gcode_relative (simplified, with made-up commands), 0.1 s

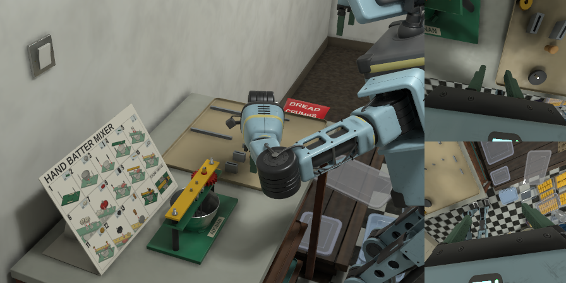R 383 -347 346, 0 0 -100, 0 -100 0, 110. L 405 274 110, 0 1 -100, 10 -99 -1, 41. Base. Camera -191 1535 1067, 43 -73 -53, -86 -52 1

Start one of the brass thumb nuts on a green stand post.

T2 G91 G1 X-15.6 Y-15.8 Z-11.6 A0.0 B0.1 C-0.3 S41.3
